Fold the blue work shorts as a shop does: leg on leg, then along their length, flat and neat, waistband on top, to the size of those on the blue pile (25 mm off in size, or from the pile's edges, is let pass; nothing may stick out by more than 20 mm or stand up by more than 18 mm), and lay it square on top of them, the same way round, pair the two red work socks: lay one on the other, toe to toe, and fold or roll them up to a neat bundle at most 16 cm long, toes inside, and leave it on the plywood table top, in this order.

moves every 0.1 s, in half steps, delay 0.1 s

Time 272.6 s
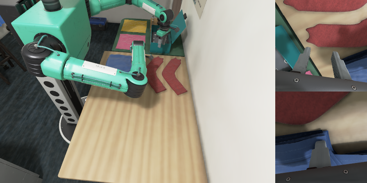C550 R505692452500600500490500400000e499624360 L549663494500600499435499424044e486603563

R498502498
hold
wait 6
R500500498
R500500494
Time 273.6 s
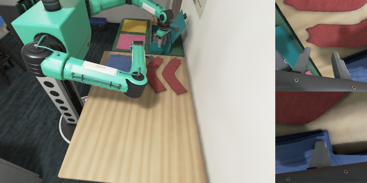C550 R505692452500600500490500400000e499624360 L549663494500600499435499424044e486603563

R498500492
R498500492
R498500494
R498500494
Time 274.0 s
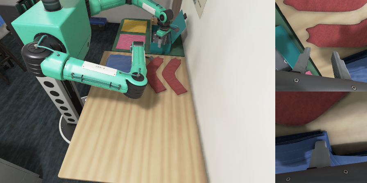C550 R505692451500600500490500400000e499624359 L549663494500600499435499424044e486603563

R498500494
R498500492
hold
hold
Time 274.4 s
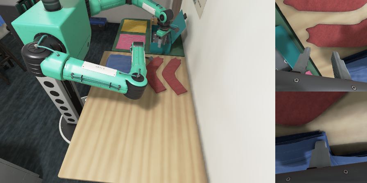C550 R505692450500600500490500400000e499624358 L549663494500600499435499424044e486603563

hold
R498500498
R498502496
hold
R498502494
R498502494
